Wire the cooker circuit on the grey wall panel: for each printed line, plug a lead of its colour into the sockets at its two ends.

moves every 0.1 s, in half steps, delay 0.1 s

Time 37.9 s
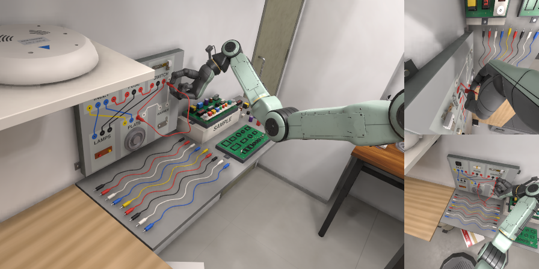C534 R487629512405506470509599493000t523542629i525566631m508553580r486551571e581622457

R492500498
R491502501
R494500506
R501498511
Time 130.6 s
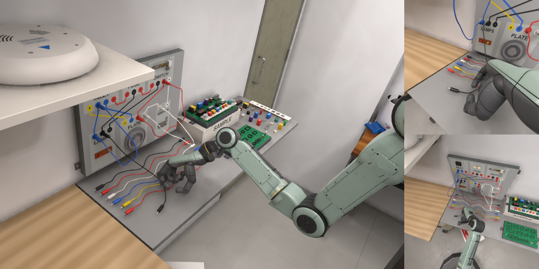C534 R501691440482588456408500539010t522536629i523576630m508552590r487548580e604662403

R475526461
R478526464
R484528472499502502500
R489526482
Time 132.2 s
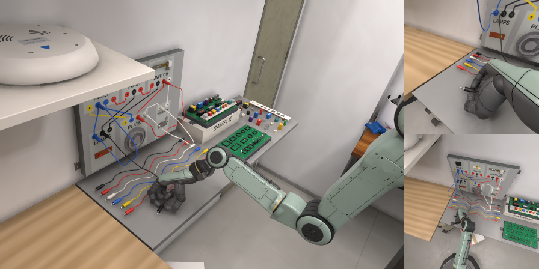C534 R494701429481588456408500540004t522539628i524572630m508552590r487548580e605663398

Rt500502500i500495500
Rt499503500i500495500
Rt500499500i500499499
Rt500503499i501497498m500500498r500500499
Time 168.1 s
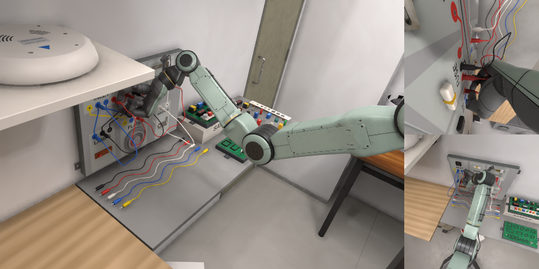C534 R449628470405506470508599494000t520544629i524567632m508554576r487552567e562628435

R488502511
R486502512
R483502515
hold
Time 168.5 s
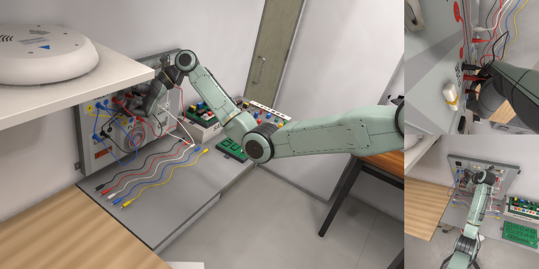C534 R448628470405506470508599494000t520544629i524567632m508554576r487552567e562627435

R489504509
R494504505
hold
hold
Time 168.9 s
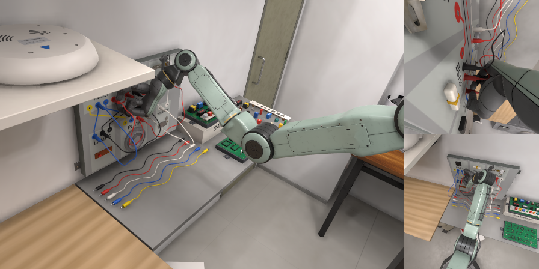C534 R448628471405506470508599494000t519544628i524567632m508554576r487552567e562627435

hold
R496502505
R502502507t505518490i504482487m500499503r500499503
R517502512t504504496i501497494m500499507r500499506
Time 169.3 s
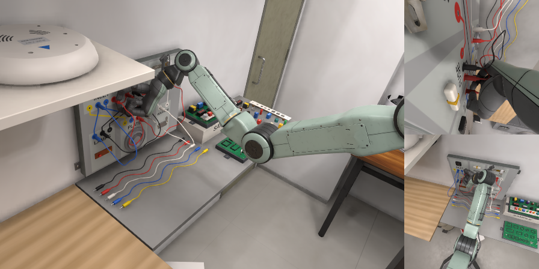C534 R448628471405506470508599494000t519544628i524567633m508554576r487552567e562627435

R539500516t503494500i499508498m500497510r500496509
R574498517506498502500t503492500i499510498m500499507r500497508
R598496508515494507500r500499506
R589498484530490512500t500497500m500500503
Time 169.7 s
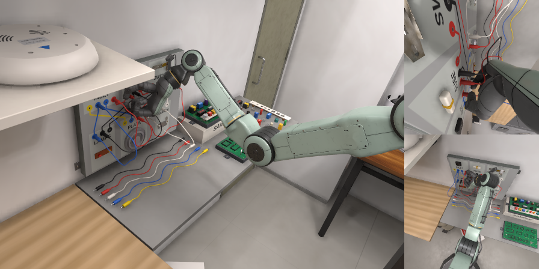C534 R456628473405506470508600496004t522539628i524573630m508551585r487548577e567631436

R570504457541486515500i500501500m500501504
R562506444549482518500i500499500
R567504441555482517500i500499500
R576504440557482518500
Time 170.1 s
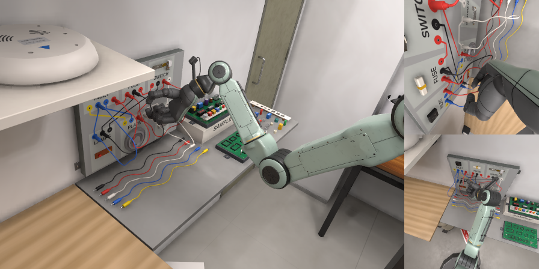C534 R474628466407506463496597525009t522536628i523577630m508552589r487548580e580646427

R579502437560482517500t500500501
R577504434563482513500
R571506434563484512500
R553524437561480507500
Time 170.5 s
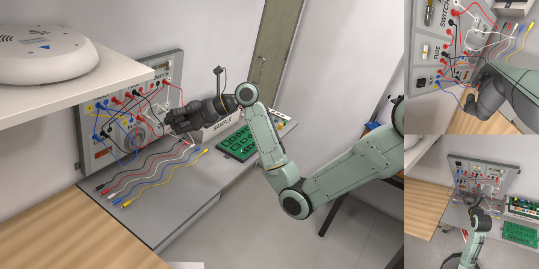C534 R492630453412514455479574564009t522536629i523576630m508552590r487548580e597658411

R524552443558474495500
R495578450554468488500
R471596457550464482500
R460604460548462480500
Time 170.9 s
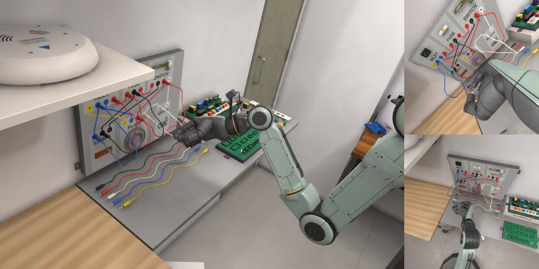C534 R499641440422536450464540585009t522536629i523576630m508552590r487548580e609664398

R461602458549460478500
R463600459549460478500
R463596459546460479500
R460594462544458480500
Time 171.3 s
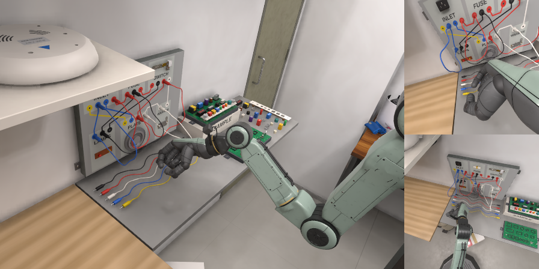C534 R491665431446567449443515581009t522536629i523576630m508552590r487548580e608664395

R455594471541460482500
R448584492533468487500
R438562524517484493500
R438536545505496497500
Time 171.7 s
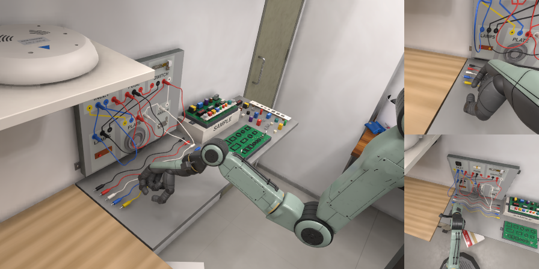C534 R483687425469586460422501563009t522536629i523576630m508552590r487548580e601662396

R446516546
R460506534
R476500522
R490498512
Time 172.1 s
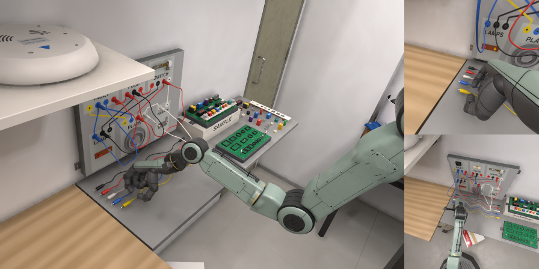C534 R471692433472588461420501560009t522536629i523576630m508552590r487548580e590658402

hold
hold
hold
R492512487508500509500
